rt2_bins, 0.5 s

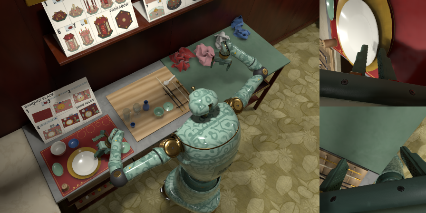R 413 -416 233, 2 0 -100, -76 -66 -1, 99. L 405 573 45, 10 70 -70, -11 -69 -71, 20. Base. Camera -305 665 1627, 42 -33 -84, -58 -81 3

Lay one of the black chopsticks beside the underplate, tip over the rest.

0 128 128 128 128 128 128 27 128 123 134 128 128 128 209 128 128 128
